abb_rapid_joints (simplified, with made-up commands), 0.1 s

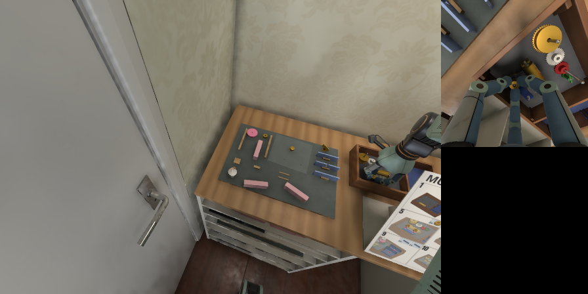R joints 16 42 84 3 46 52, 541 -157 54, 0 0 -100, 35 -94 0, 12, tips 0 -14 146, 12 6 146, -12 8 146. Torso joints 279. Base. Camera 40 236 699, 54 20 -82, 36 -93 0
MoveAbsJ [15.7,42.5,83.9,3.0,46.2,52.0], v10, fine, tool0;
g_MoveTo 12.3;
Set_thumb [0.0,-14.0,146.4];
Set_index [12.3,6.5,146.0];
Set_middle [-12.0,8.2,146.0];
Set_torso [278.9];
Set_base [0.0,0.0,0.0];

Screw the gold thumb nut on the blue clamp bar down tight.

MoveAbsJ [15.7,42.4,83.9,3.0,46.2,58.5], v10, fine, tool0;
g_MoveTo 0.4;
Set_thumb [0.0,-1.5,140.1];
Set_index [-2.3,-0.4,137.2];
Set_middle [1.5,-2.1,137.7];
Set_base [0.0,-0.2,0.0];
